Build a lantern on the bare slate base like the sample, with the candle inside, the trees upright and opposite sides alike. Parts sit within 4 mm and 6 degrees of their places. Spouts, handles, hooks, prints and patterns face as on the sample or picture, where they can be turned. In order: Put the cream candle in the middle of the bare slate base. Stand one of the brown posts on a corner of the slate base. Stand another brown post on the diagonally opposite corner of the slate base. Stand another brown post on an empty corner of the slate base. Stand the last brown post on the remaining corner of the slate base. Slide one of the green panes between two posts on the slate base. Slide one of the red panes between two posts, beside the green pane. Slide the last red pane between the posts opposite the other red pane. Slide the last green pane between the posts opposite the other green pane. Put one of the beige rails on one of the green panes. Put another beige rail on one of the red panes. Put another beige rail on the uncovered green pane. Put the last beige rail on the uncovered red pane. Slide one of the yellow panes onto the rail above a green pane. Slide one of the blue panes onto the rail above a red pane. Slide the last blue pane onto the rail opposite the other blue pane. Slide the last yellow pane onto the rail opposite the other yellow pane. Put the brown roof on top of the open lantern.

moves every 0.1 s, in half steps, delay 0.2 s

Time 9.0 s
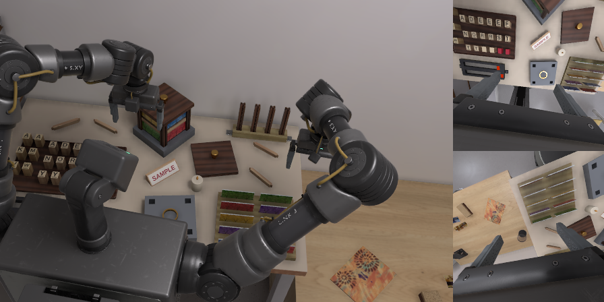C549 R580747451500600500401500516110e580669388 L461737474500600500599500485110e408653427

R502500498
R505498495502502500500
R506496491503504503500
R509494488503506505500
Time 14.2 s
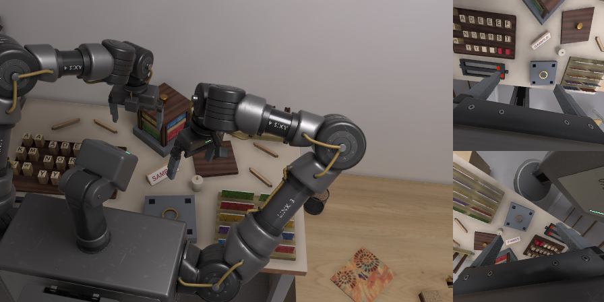C549 R498727430484599494426484435110e568668407 L461737474500600500599500485110e408653428

R501496494506502485500e468468476
R503496495505502489500
R503496497504502491500e480480481
R503498497504502493500
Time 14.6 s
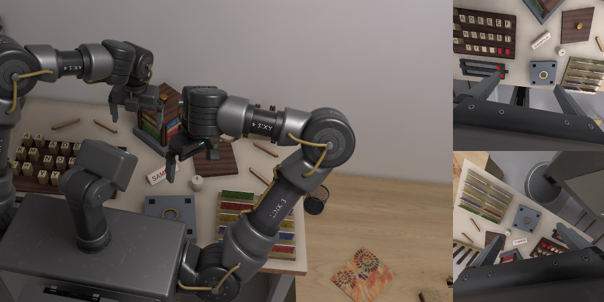C549 R498727429496600498424496435110e561661402 L461737474500600500599500484110e408653428

R502498498501502494500
hold
R500500500
hold
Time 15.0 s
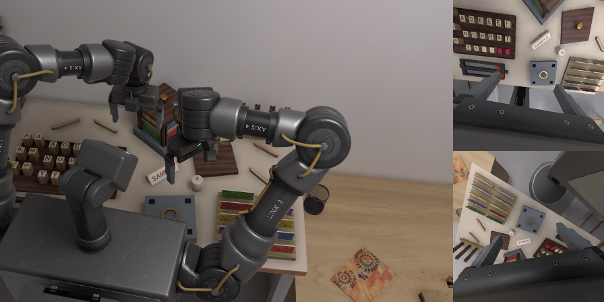C549 R499726429500600500423500436110e559659400 L461737474500600500599500484110e408653427

hold
R501514513502500500460 L492508506500494500500
R503530531502502500460 L484518515500484500500
R504550552500502500460 L474528525500476500500
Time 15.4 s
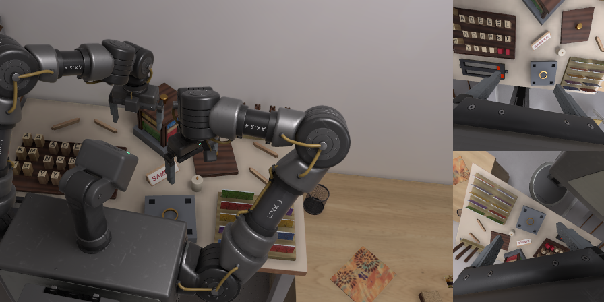C549 R499727429500600500423500436110e559659401 L460737474500600500599500486110e407654428

R505562567498502500460e491524555 L468536534500470500500e476516542
R507574576500504500464e490528563 L463544537500466500500e469524554
R508576580 L461546538500462500500e466530558
R508578580502504500500 L461544536500462500500e470528551
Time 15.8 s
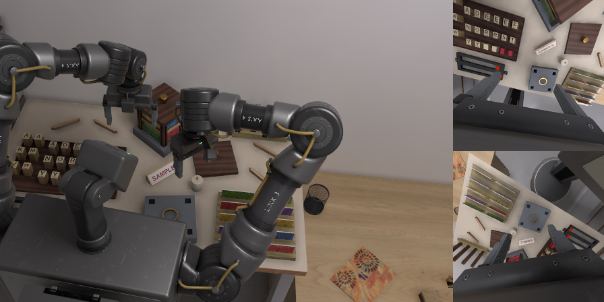C549 R500739442500600499422499438063e558664412 L454745480500600500600500506110e403657436

R510578580 L461544536500462500500e470532551
R510576580500504500500 L461544538500462500500e468534550
R508578580 L461544538500462500500e470536549
R506580579502504498500 L461544538502462500500e468540548
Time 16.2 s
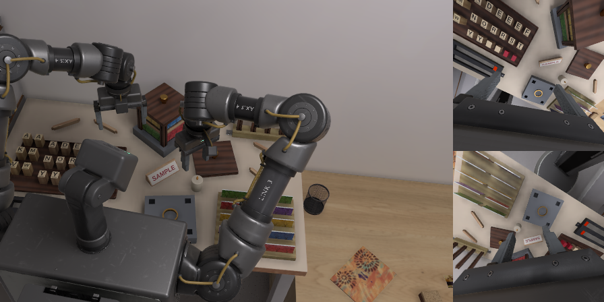C549 R502756458500600499420499440056e555673426 L446754488500600500594500534110e396664447

R507582576 L461544536502462500500e465546554
R509586570502504500500 L463542535500466500500e466548550
R507590561 L468536532500470500500e473538537
R505592548 L476528523500476500500e482530525
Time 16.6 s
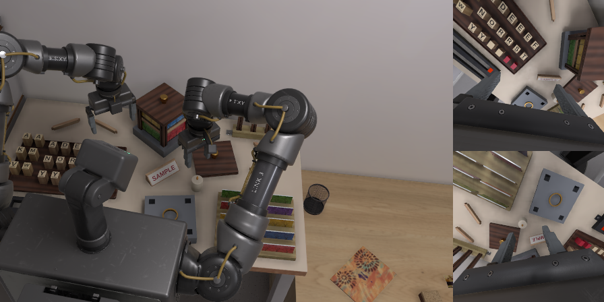C549 R503773474500600499419500442056e551684438 L438763496500600500582500557110e389673457

R505586534 L484518515500482500500e488522518
R503584521502502500500 L490508506e493512511
R501580515 Le497504505
R502568509
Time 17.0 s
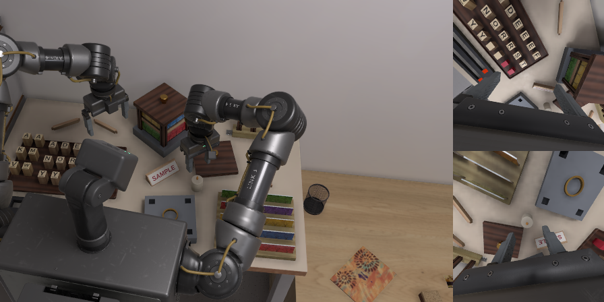C549 R504791482500600499418500442056e549697447 L434768500500600499574500568110e386677461

R501548504
R500526500
hold
hold
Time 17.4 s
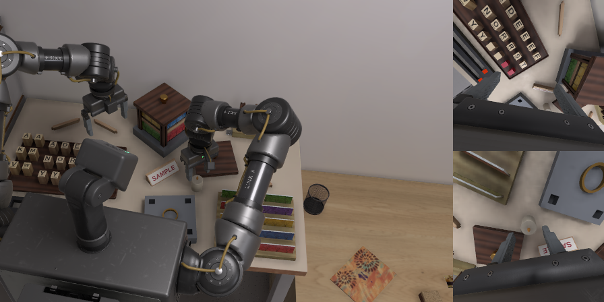C549 R505802483500600500418500443056e549704450 L434768500500600500574500568110e385677461

hold
hold
R500514500
R500530500
R500544500
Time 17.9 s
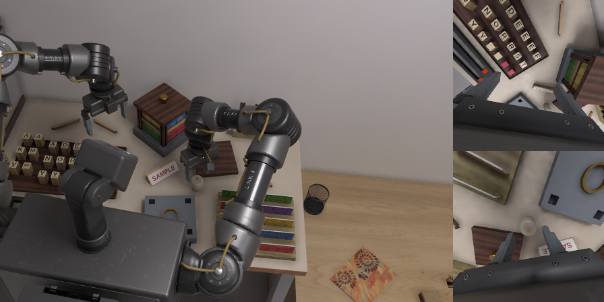C549 R504802483500600500418500443056e549705451 L434767500500600500574500567110e385677461

R500546502
R500542502
R500530500
R500516500
